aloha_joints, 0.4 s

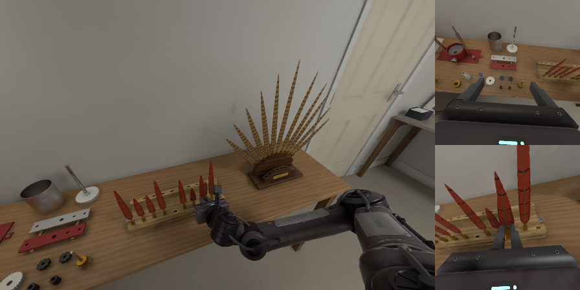R joints 49 51 -94 123 36 -64 -115, 516 -112 108, 86 6 -50, -1 -99 -12, 11. L joints 118 117 -79 138 -81 2 112, 387 418 327, 71 0 -70, 0 -100 0, 100. Torso joints 698. Base. Head -20 35. Camera 136 -30 646, 77 -28 -58, -34 -94 0
[2.053, 2.046, -1.374, 2.414, -1.413, 0.034, 1.958, 0.91, 0.851, 0.898, -1.647, 2.144, 0.634, -1.120, -2.012, 0.10, 0.698, 0.000, 0.000, 0.000, -0.348, 0.617]

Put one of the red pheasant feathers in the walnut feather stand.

[2.052, 2.045, -1.376, 2.412, -1.412, 0.032, 1.957, 0.91, 0.737, 1.268, -1.455, 2.188, 0.294, -0.778, -1.642, 0.06, 0.698, 0.000, 0.000, 0.000, -0.348, 0.617]
